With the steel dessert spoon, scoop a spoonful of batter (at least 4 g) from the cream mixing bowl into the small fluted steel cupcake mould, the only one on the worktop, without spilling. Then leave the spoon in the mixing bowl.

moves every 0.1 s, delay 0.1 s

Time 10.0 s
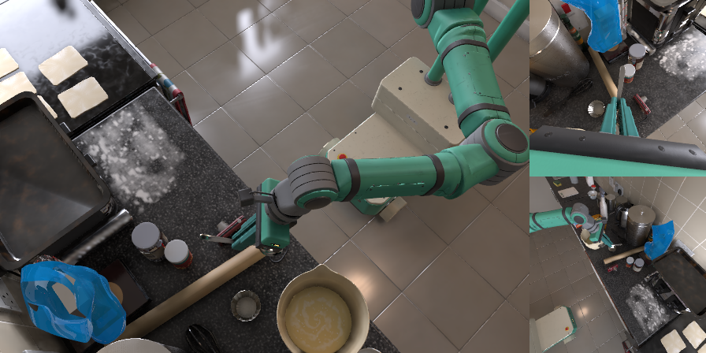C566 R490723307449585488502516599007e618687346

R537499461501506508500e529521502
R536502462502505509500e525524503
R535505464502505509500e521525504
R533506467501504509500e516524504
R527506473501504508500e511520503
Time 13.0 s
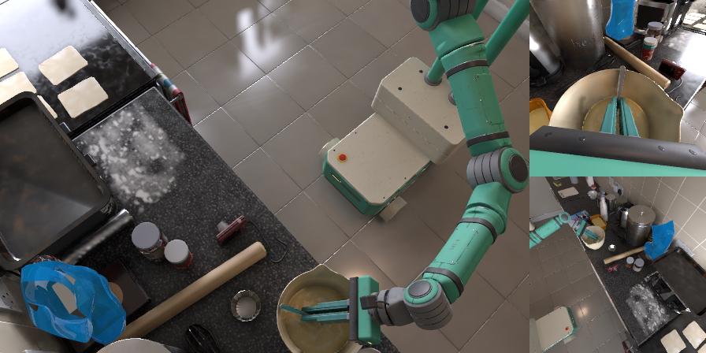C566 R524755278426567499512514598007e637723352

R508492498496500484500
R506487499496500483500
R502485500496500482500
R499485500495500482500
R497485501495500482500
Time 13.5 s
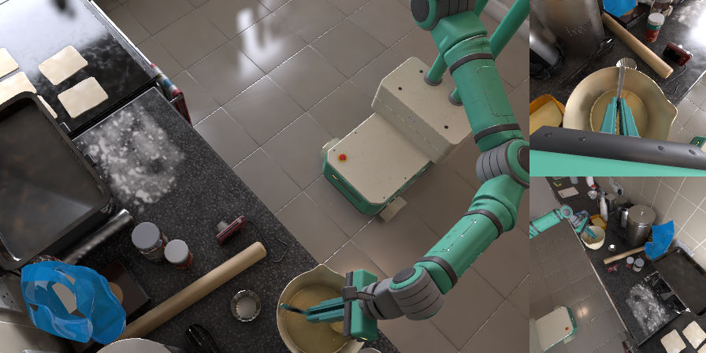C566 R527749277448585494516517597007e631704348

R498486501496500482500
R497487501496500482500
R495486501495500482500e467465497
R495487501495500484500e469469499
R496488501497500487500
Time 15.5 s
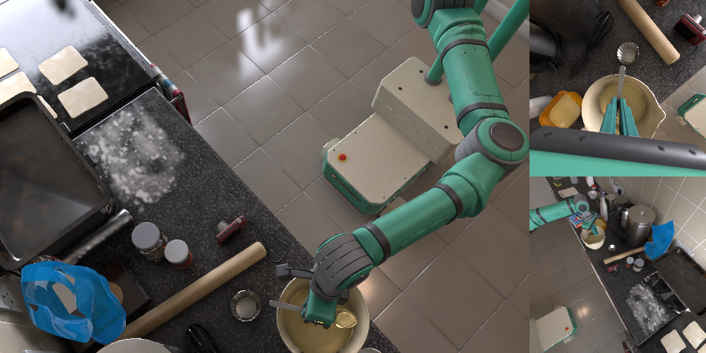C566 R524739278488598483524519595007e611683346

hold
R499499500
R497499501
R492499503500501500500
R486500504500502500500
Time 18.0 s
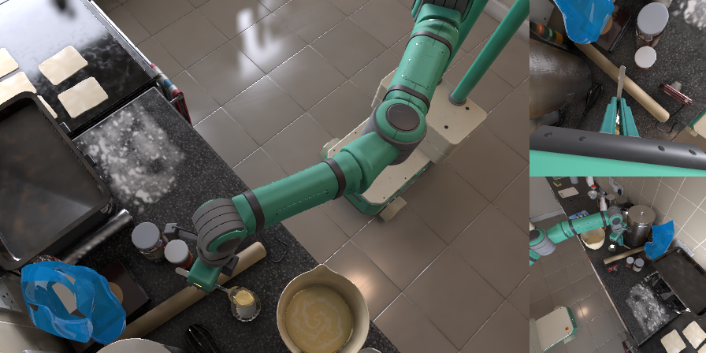C566 R471739293483597483540523589007e564682356

R500501500501500501500
R500503500501500503500
R499508500503500507500
R498513501505500511500
R498516501507500514500
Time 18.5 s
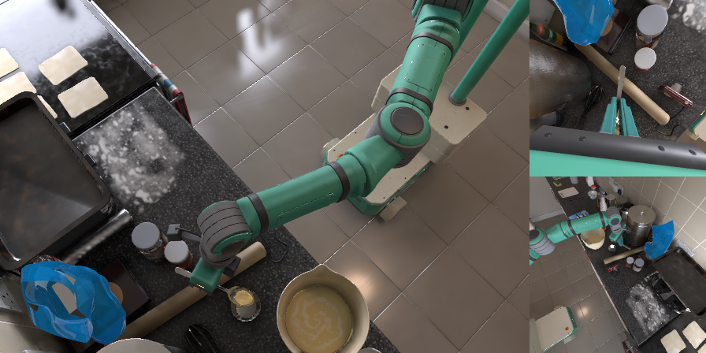C566 R470741293477596486538523590007e570686353

R498516501507500516500
R499516500508500517500
R500514500508500517500
R502510499508500517500e531529494
R503505499507500517500e530527496
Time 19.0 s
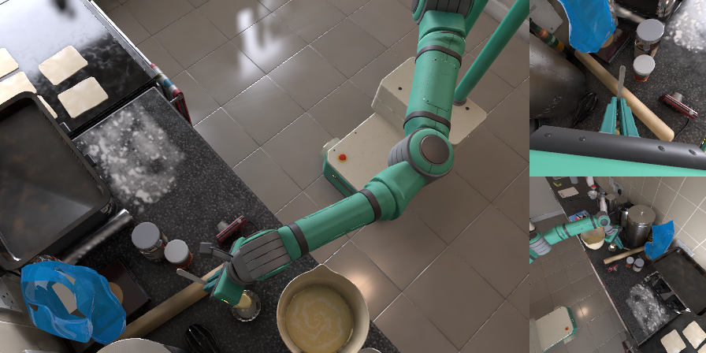C566 R470749293453588497532520592007e583699349

R504499498507500517500
R504494498508500517500
R506491497508500517500
R507490497507500517500
R509489496507500517500
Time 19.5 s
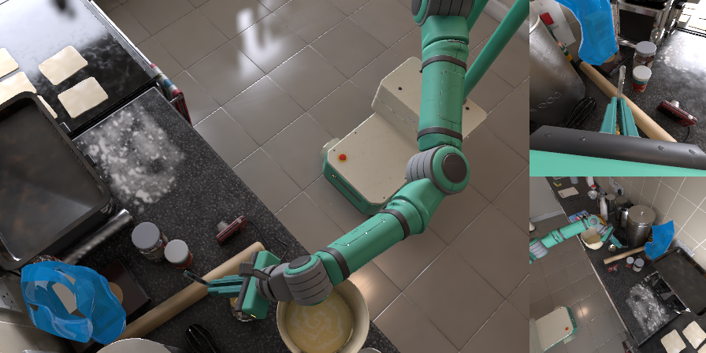C566 R472748292428569508526516595007e597713348

R509489496507500516500
R509491495507500514500
R508493496505500512500e508516504
R505496498503500508500
R502498500
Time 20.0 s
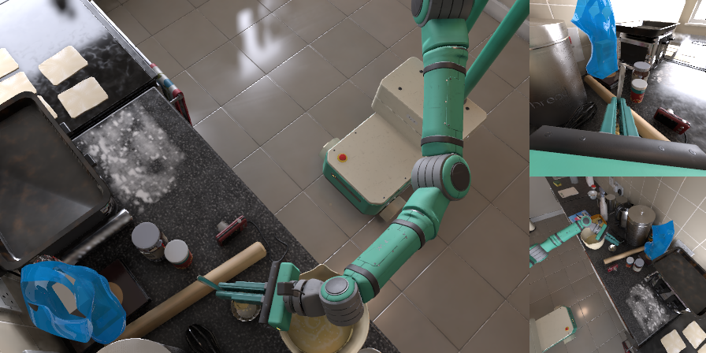C566 R477743290412545515522512597007e604726350

hold
hold
hold
hold
hold
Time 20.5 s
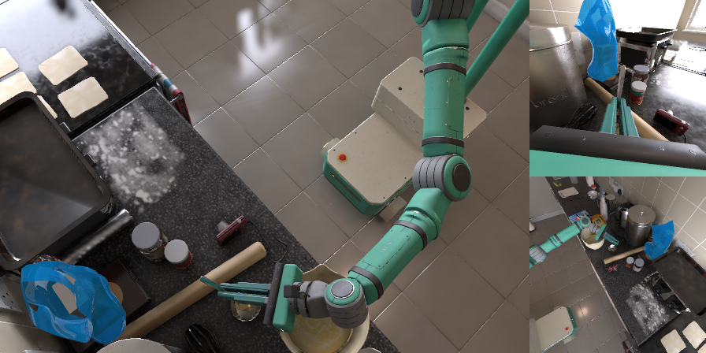C566 R477743290411544515522511597007e604727350

hold
hold
hold
hold
hold
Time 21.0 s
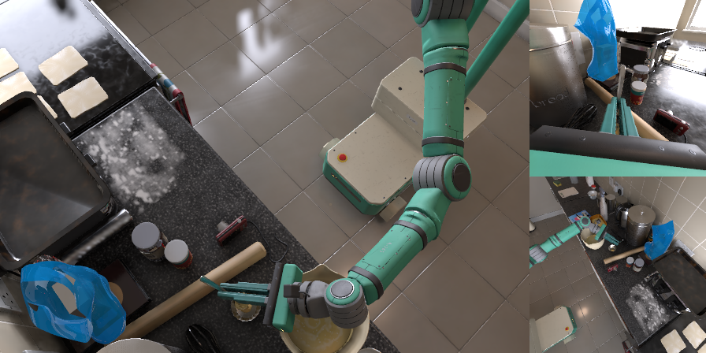C566 R477743290411544515522511597007e604727350

hold
hold
hold
hold
hold
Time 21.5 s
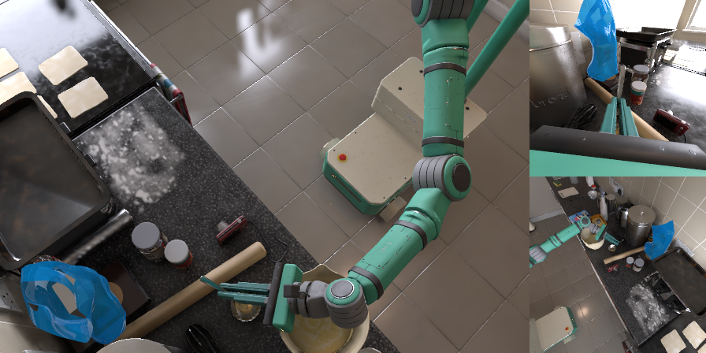C566 R477743290411544515522511597007e604727350

hold
hold
hold
hold
hold
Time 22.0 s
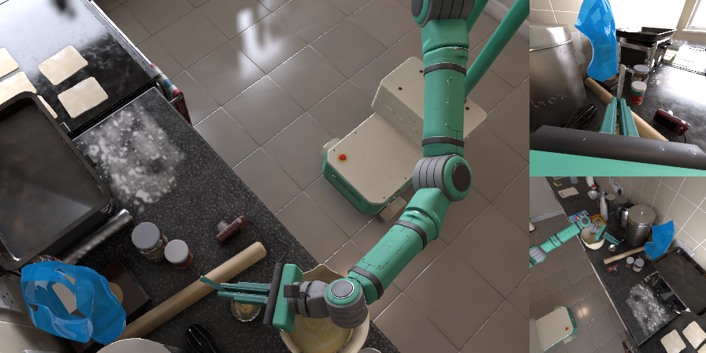C566 R477743290411544515522511597007e604727350

hold
hold
hold
hold
R499500500500500499500
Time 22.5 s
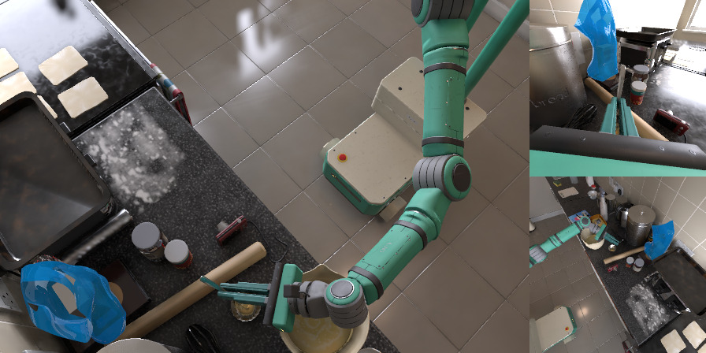C566 R477743290411544515522511597007e604727350

R498501501499500497500
R495504502497500493500
R492508504495500489500
R490510505493500485500
R491510504492500483500
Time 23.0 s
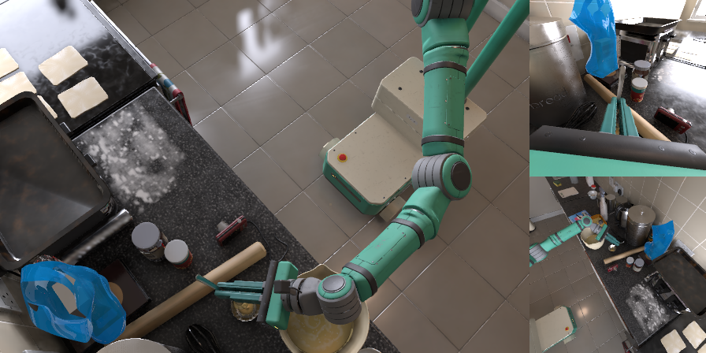C566 R474745291417555513524514596007e601720349

R492510503492500482500
R493510503492500482500e481469496
R494509503492500483500e479469498
R495505502492500483500
R497498501493500483500
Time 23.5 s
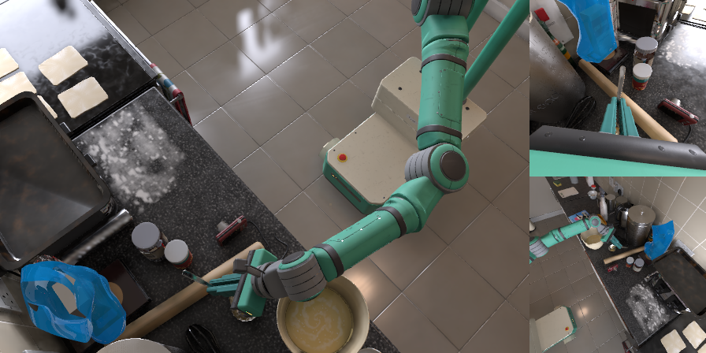C566 R471750293436577504529519594007e593708347

R498492501493500482500
R499488500492500482500
R500485500492500483500
R502482499492500483500
R504481499493500484500
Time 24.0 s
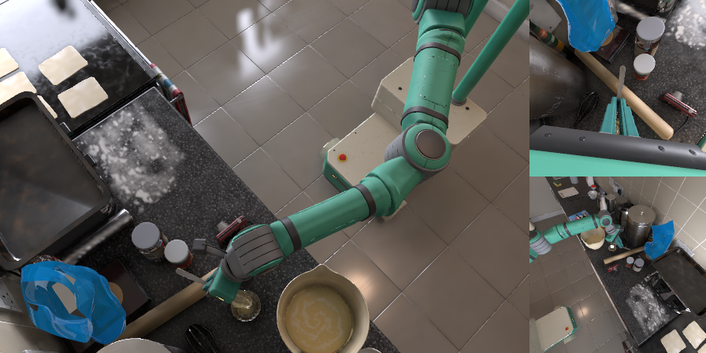C566 R470745293465593491536522591007e574689351

R512483497494498487500
R523486493496497491500e502482501
R534490490498496496500e524489492
R542493488500495500500e541496487
R547496486501494502500e548500486
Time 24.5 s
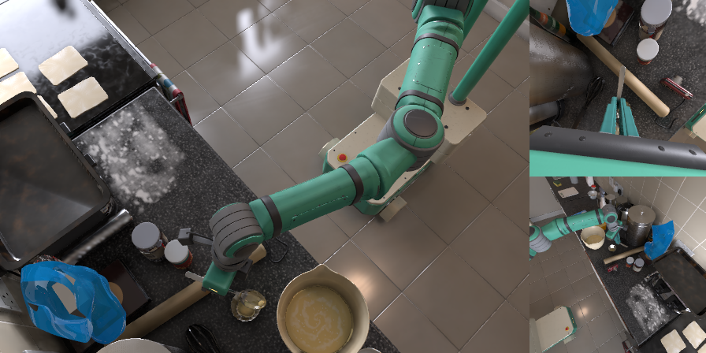C566 R479738290482597482536523591007e574682352

R546496487502494503500e547501489
R544495488502495504500e547503491
R541495489503496506500e548505493
R536495490504497511500e550510495
R531494491505497515500
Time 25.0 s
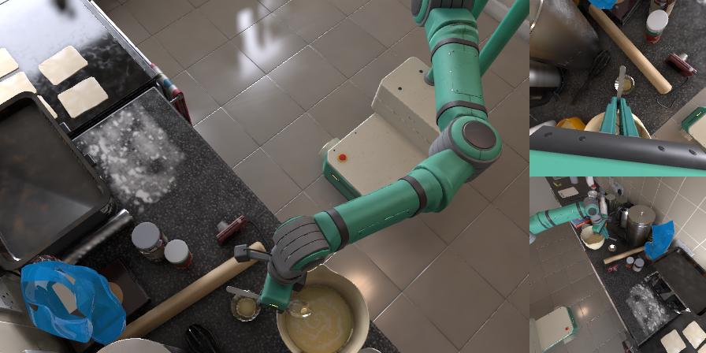C566 R503735283477596483525523594007e600683346

R526495493505498515500
R522496494504499514500
R515497497502499510500
R508497499501499505500
R502499500501500502500
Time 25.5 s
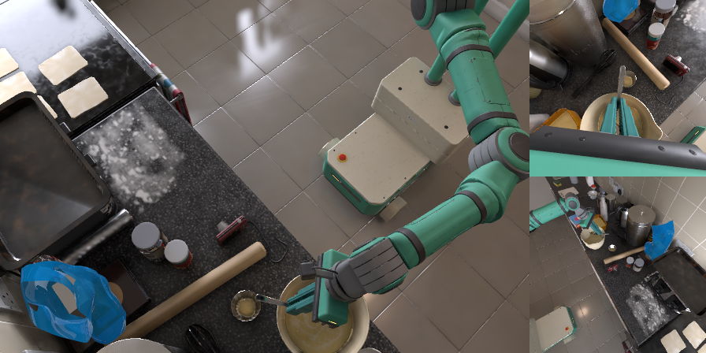C566 R516733280455589488516521596007e623692346

hold
R501500498
hold
hold
hold
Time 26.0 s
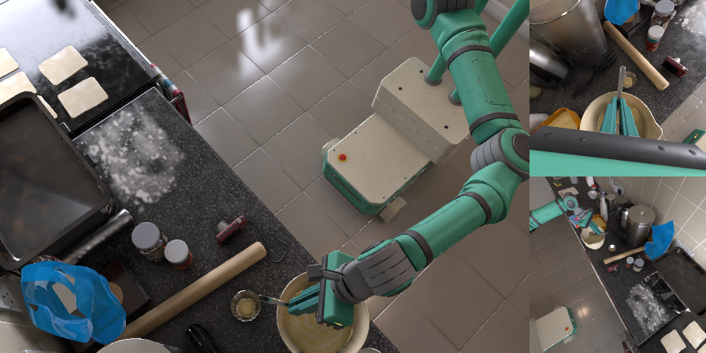C566 R517733279453588489516521597007e623693346

hold
R498500502
R498500503
hold
hold
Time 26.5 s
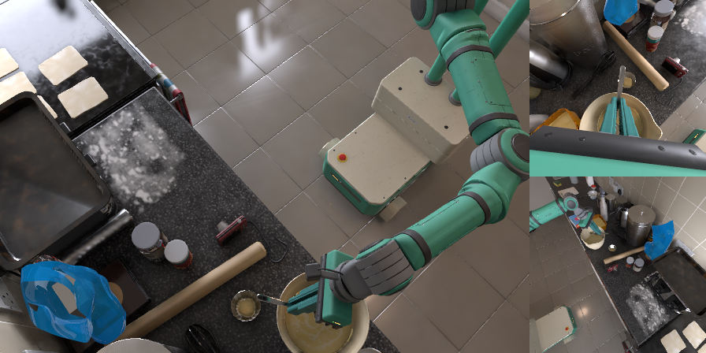C566 R516733280454588489516521596007e623693346

hold
hold
R499500500
R498500500
hold
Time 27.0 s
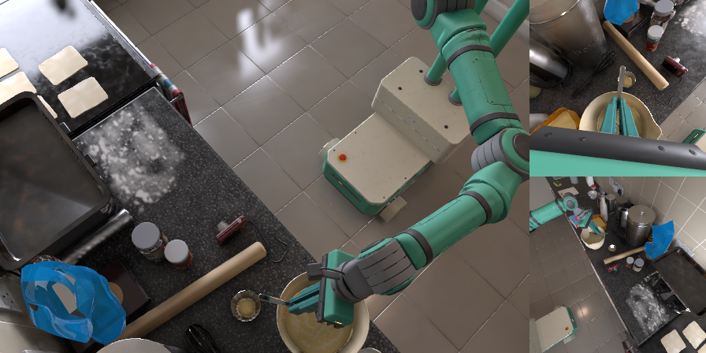C566 R517733280454588489516521597007e624693346

hold
hold
hold
hold
hold
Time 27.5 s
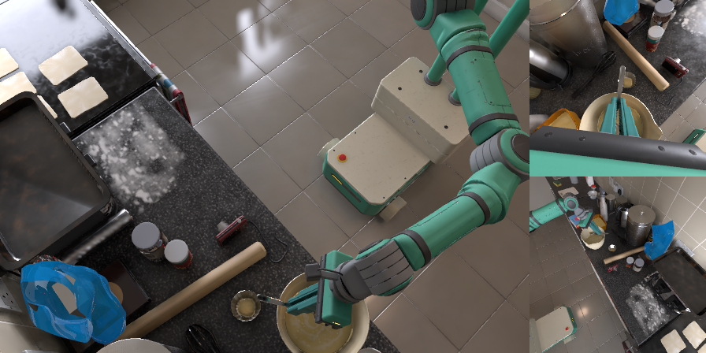C566 R516733280454588489516521597007e623693346

hold
R502499500
R503499499
hold
hold
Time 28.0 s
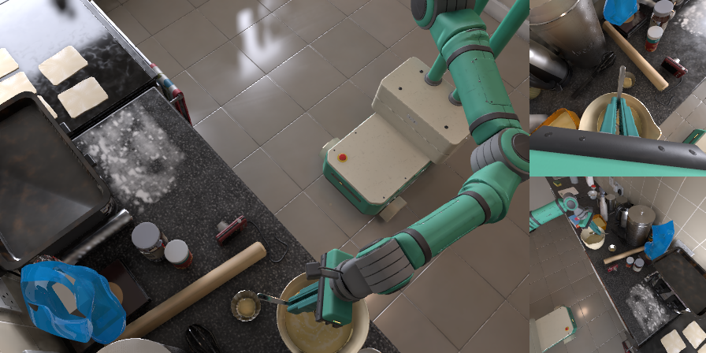C566 R516733280454588489516521597007e623693346

hold
hold
R499500501
hold
hold
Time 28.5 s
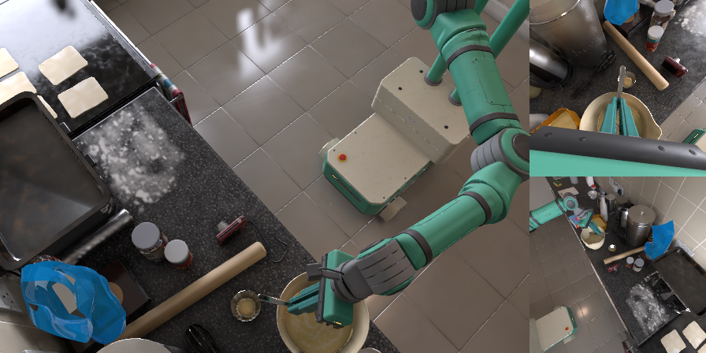C566 R516733280454588489516521597007e623693346

hold
hold
hold
R500503500501500504500
R501506500502500508500
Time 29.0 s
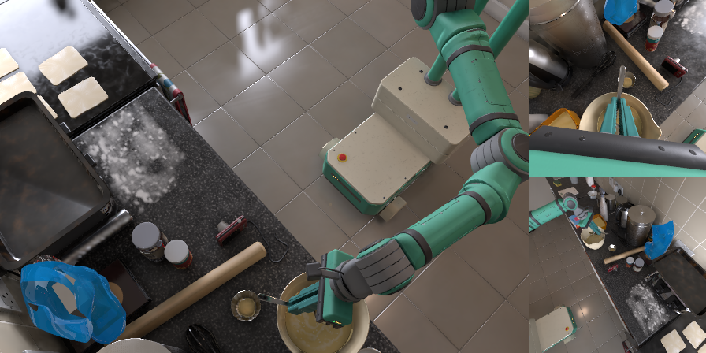C566 R516733280454588489516521597007e623693346

R503510500503500513500e520526504
R506511499504500517500e525534507
R505513498505500519500
R505513498505500518500
R505514499504500518500
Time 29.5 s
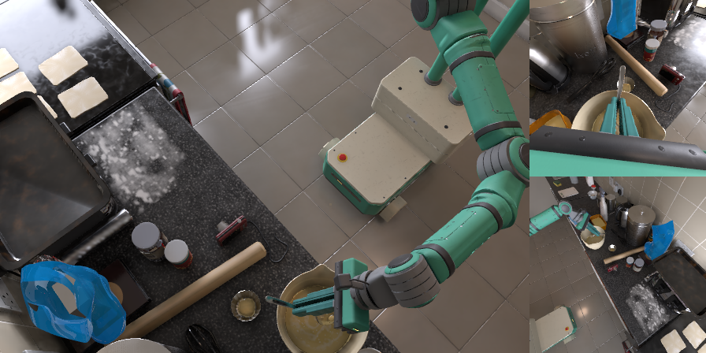C566 R519739279431573495510517598007e635713350

R506515499504500518500
R507516498503500513500
R506518498502500507500
R505518499500500501500e503510504
R504519499499500497500e503502502
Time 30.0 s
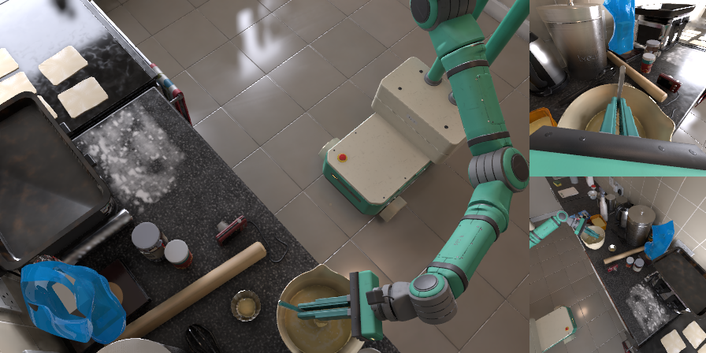C566 R521746279417556498507514599007e638728355

R504516499498500494500
R505514498499500493500
R506508499498500492500
R507503498498500491500
R508499498497500489500
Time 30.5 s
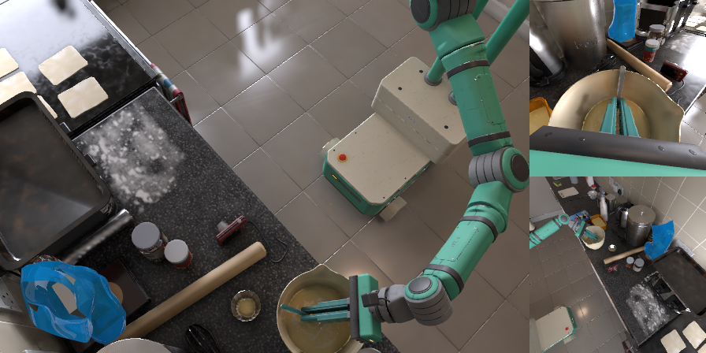C566 R524754278423563497509516598007e639727354

R508496498497500486500
R506491499496500483500
R505487500496500482500
R502484500495500482500e486457489
R499484500495500482500e481456490
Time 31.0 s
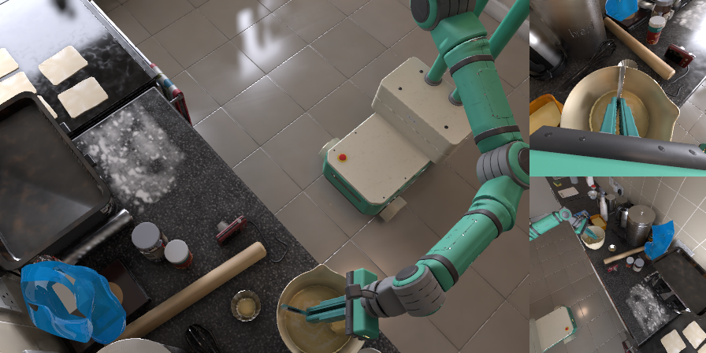C566 R527751277444582491514519597007e635708349

R498485500495500481500
R498486500496500481500
R497486500496500482500
R495486501495500482500
R495487502496500485500
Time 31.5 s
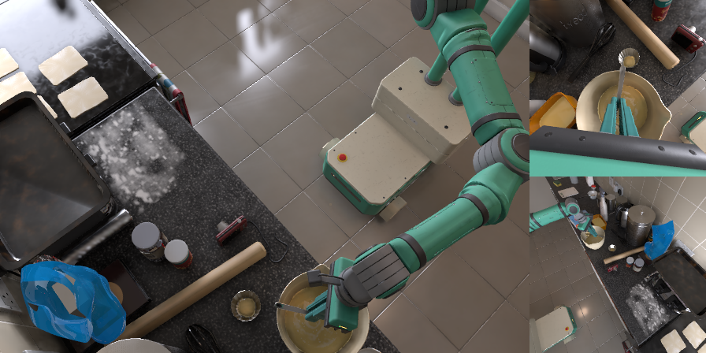C566 R526743277474595484521522595007e620689346

R495488502497500489500
R499493501498500494500
hold
hold
R497500501
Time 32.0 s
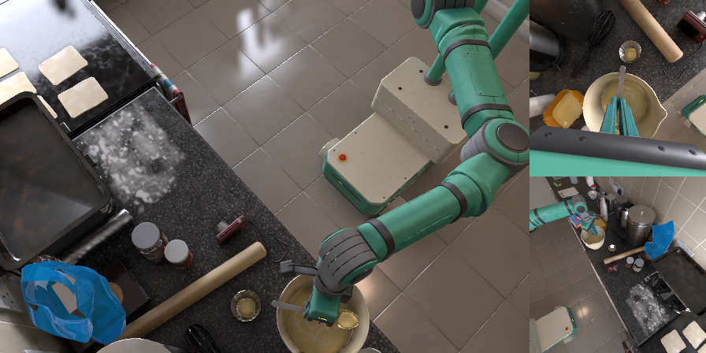C566 R525739278487597480523523595007e614684346

hold
R498500500
hold
hold
R501499500
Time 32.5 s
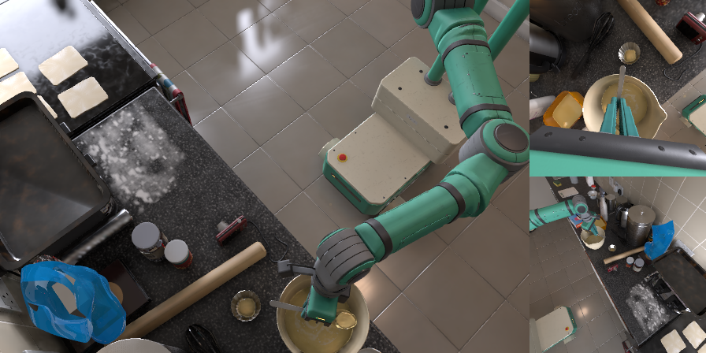C566 R524739278487597480524523594007e613684346

hold
hold
R500500500
hold
hold
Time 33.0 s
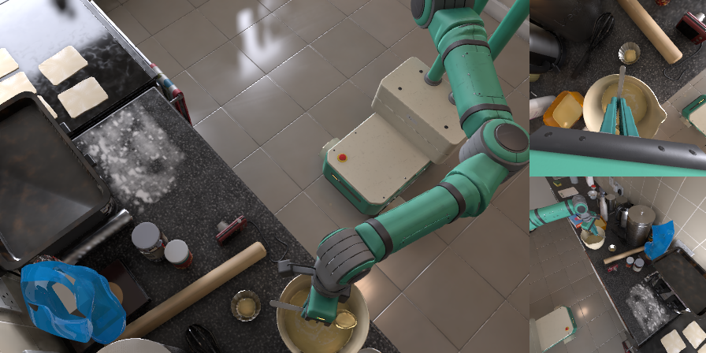C566 R524739278487597480524523594007e613684346

hold
hold
hold
R500499501
hold
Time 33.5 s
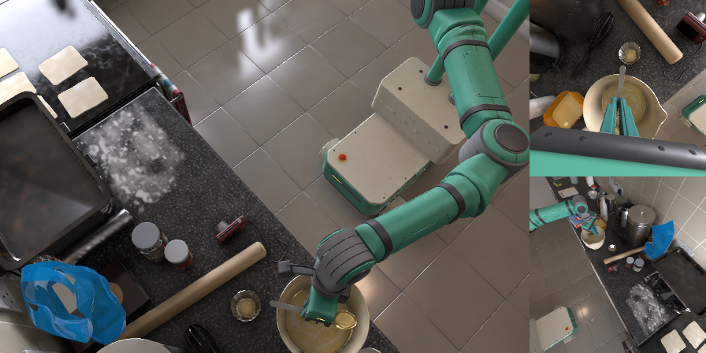C566 R524739278487597480524523594007e613684346

R500500500
R500500499
R498500499
R493500501
R487499504500501500500e490496500
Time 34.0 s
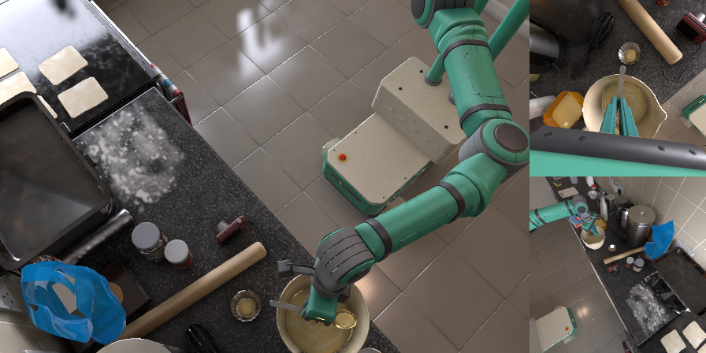C566 R524739278487597480524523594007e613684346

R481499506500502500500e485496500
R475498508500503500500e480497501
R469499510500503500500e475499501
R466498510500503500500e473499502
R466499509500503500500e471499503
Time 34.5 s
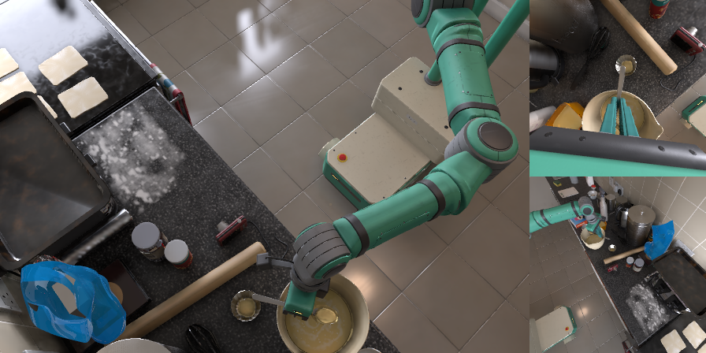C566 R511739282486597481528522593007e601683346

R466499510499503500500e471499504
R465499510499503500500e470499504
R465499510500503500500e469499506
R465500510500503500500e469500507
R466500510499503500500e469500508
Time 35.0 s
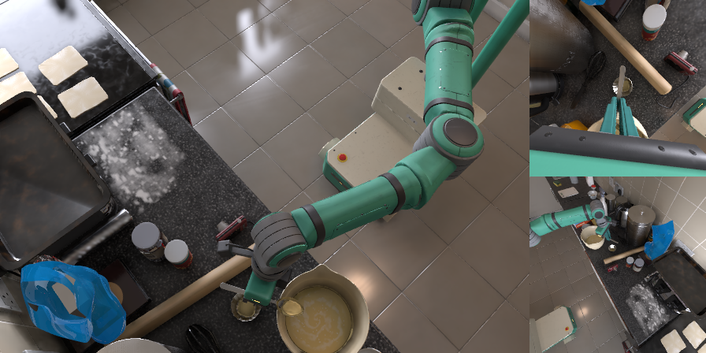C566 R495738286485597482533522592007e588682348

R465500510499503501500e468500509
R466500510500503501500e467500510
R469500509500503500500e469500511
R474500507499503500500e474499510
R481500505
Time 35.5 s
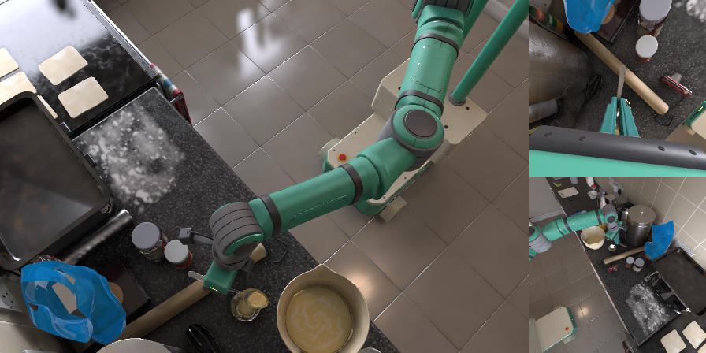C566 R475738292484597483538522590007e568682354

R489500502
R494500501
R497500500500501500500
hold
hold
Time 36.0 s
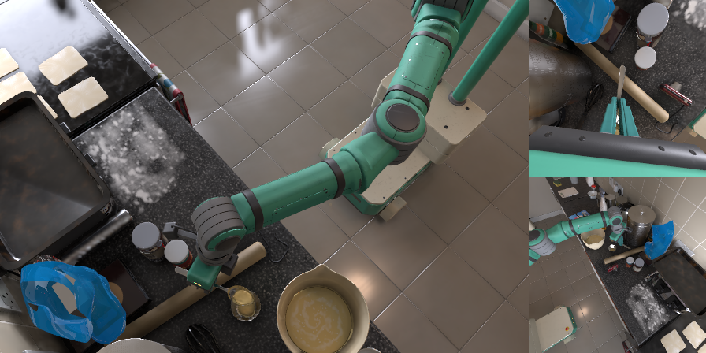C566 R470739293484597482540523589007e564682356

hold
hold
hold
R501500499
R502499499
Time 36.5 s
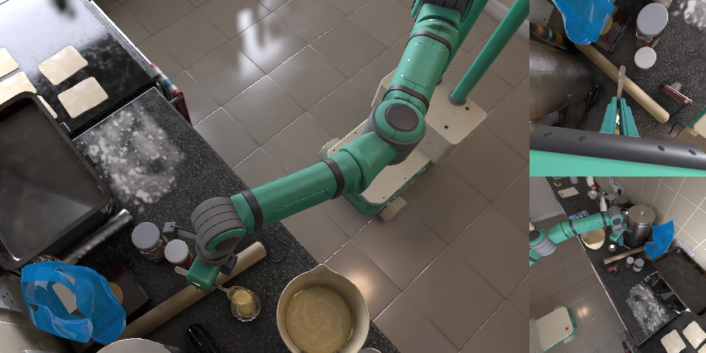C566 R470739293484597482540523589007e564682356

hold
hold
hold
R500500500
R500501499501500501500
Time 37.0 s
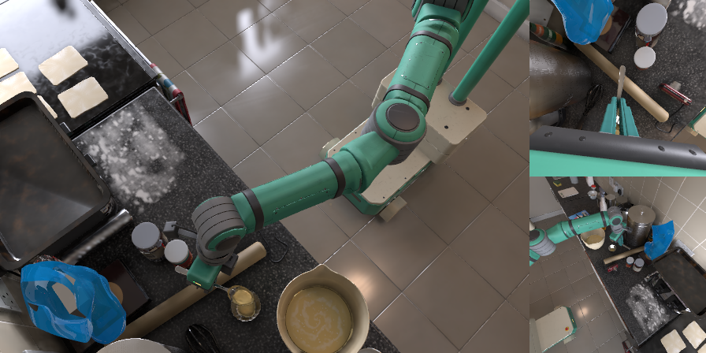C566 R471738293484597482540523589007e564682356

R500504499502500503500
R500509499503500507500
R498513501505500511500
R498515501507500514500
R499516501507500516500
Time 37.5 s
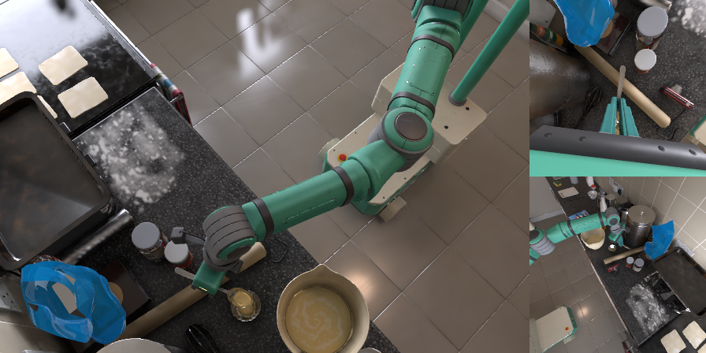C566 R470743293472595488537522590007e573689352

R498516502507500517500
R499513502508500517500e533529492
R500510500508500517500e529528495
R502506499508500517500
R503500499507500517500
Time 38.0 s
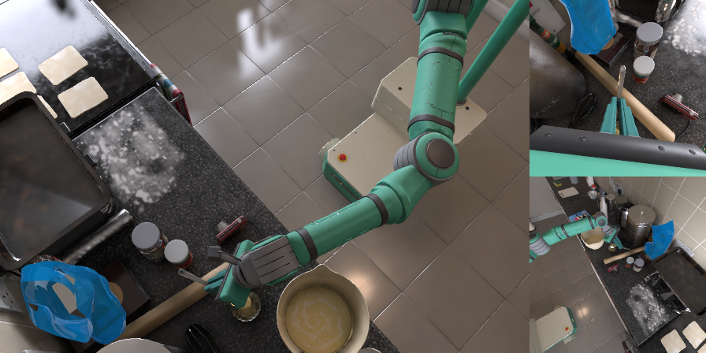C566 R470750293445584500530520593007e589705348

R506494497507500517500
R507491497508500517500
R508490496508500517500
R509489496507500517500
R509489496507500516500
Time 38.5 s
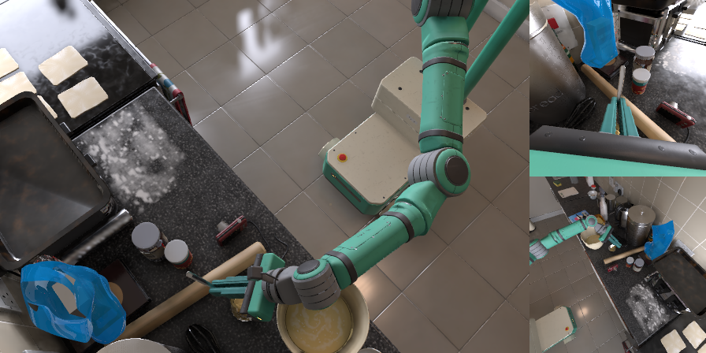C566 R473747292424565510525516595007e599717348

R509491496506500514500e511519504
R507493496505500512500e508515504
R505495497503500508500
R502498500502501504500
hold
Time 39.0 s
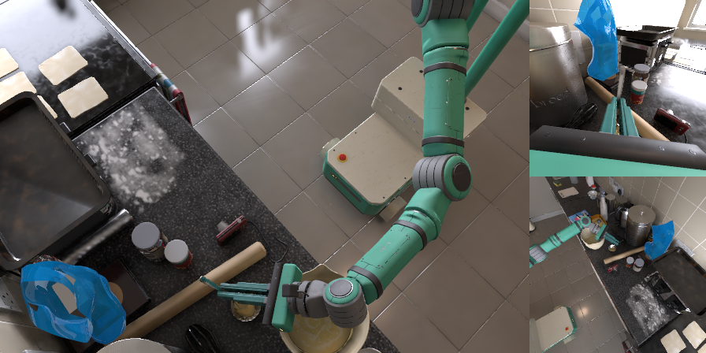C566 R477743290412544515522512597007e604726350

hold
hold
hold
hold
hold
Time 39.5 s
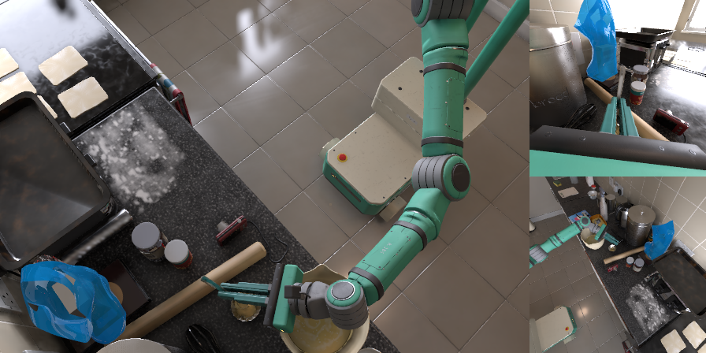C566 R477743290411543516523511597007e604727351

hold
hold
hold
hold
R499500500
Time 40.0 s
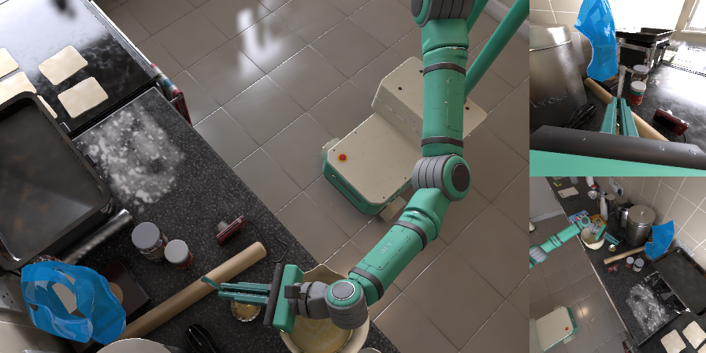C566 R477743290411543516523511597007e604727351

hold
hold
hold
hold
hold
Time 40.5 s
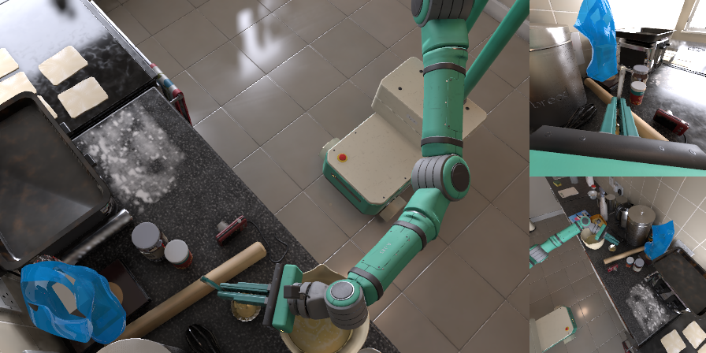C566 R477743290411543516523511597007e604727351

hold
hold
hold
hold
R499500500499499499500
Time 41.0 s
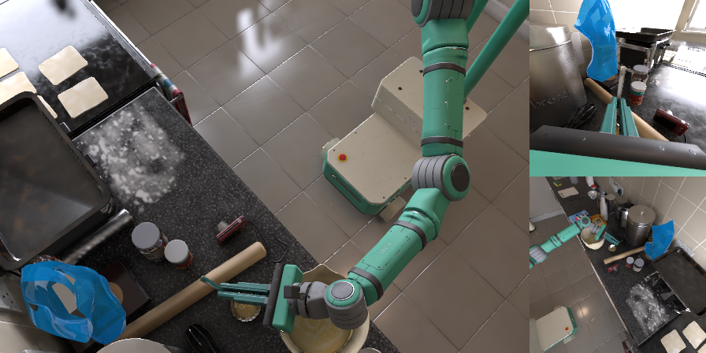C566 R477743290411543516523511597007e604727351

R498501501499500497500
R495504503497500492500
R491508504495500487500
R490510504493500485500
R491511504492500483500
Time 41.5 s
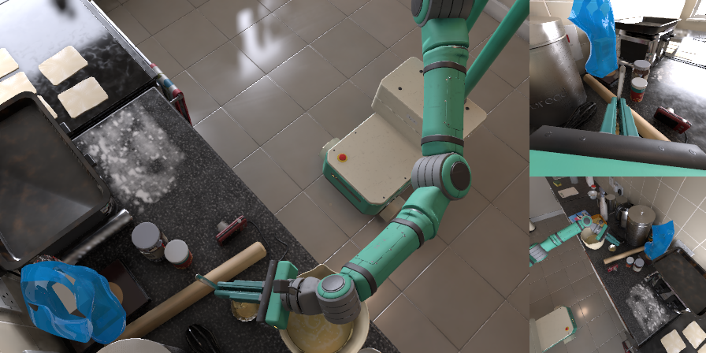C566 R474745291418555513524514596007e600720349

R491510504492500482500
R493510504492500482500e481469496
R494508503492500482500
R496504502492500482500
R496497502492500482500
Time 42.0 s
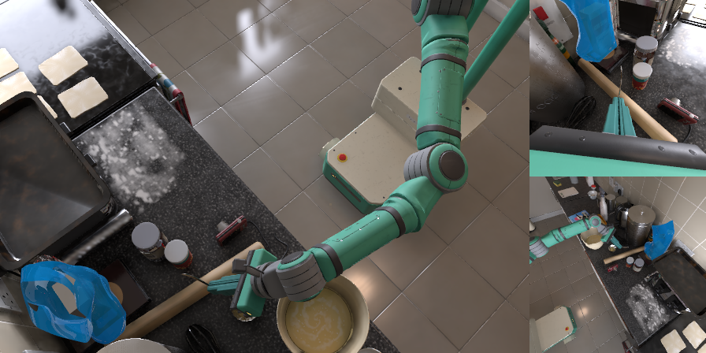C566 R470750293439580503530519594001e589705348

R498491500492500483500
R499486501492500483500
R501484500492500482500
R502481499492500482500
R506481498493499484500
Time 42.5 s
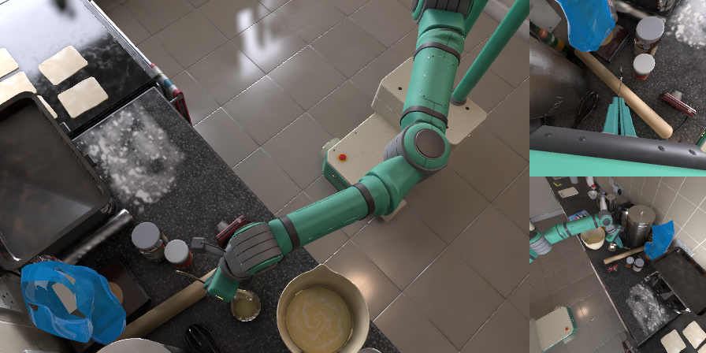C566 R470744293467594490536522591001e573689352

R516484495495498488500e490477505
R528488491496497493500
R538491488499495497500
R544494487501494500500
R548496486501494502500
